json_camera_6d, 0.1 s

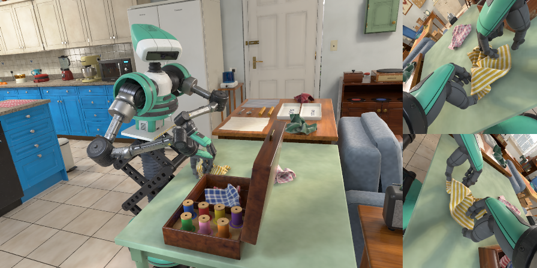R 1 169 1199, 9 94 32, 72 -28 64, 32, tips 15 23 124, 24 70 125, 6 70 125, -10 40 66, -21 39 60. L 13 123 1327, 8 94 32, -91 -6 40, 38, tips 15 -20 124, 21 -73 125, 4 -74 125, -13 -74 121, -27 -76 109. Base. Camera 564, -9 -94 -32
{"right": {"position": [0.001, 0.169, 1.199], "rotation": [-0.692, -0.176, 0.700, 0.717, -0.283, 0.637], "gripper": 0.032, "thumb": [0.015, 0.023, 0.124], "index": [0.024, 0.070, 0.125], "middle": [0.006, 0.070, 0.125], "ring": [-0.010, 0.040, 0.066], "little": [-0.021, 0.039, 0.060]}, "left": {"position": [0.013, 0.123, 1.327], "rotation": [-0.398, 0.324, -0.858, -0.914, -0.059, 0.402], "gripper": 0.038, "thumb": [0.015, -0.020, 0.124], "index": [0.021, -0.073, 0.125], "middle": [0.004, -0.074, 0.125], "ring": [-0.013, -0.074, 0.121], "little": [-0.027, -0.076, 0.109]}, "base": [0.000, 0.000, 0.000]}

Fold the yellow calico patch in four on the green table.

{"right": {"position": [0.001, 0.173, 1.200], "rotation": [-0.692, -0.175, 0.701, 0.717, -0.282, 0.637], "gripper": 0.032, "thumb": [0.015, 0.023, 0.124], "index": [0.023, 0.070, 0.125], "middle": [0.006, 0.070, 0.125], "ring": [-0.010, 0.041, 0.066], "little": [-0.021, 0.039, 0.060]}, "left": {"position": [0.014, 0.127, 1.328], "rotation": [-0.398, 0.324, -0.858, -0.914, -0.059, 0.401], "gripper": 0.038, "thumb": [0.015, -0.020, 0.124], "index": [0.022, -0.073, 0.125], "middle": [0.004, -0.074, 0.125], "ring": [-0.013, -0.074, 0.121], "little": [-0.027, -0.075, 0.109]}, "base": [0.000, 0.000, 0.000]}
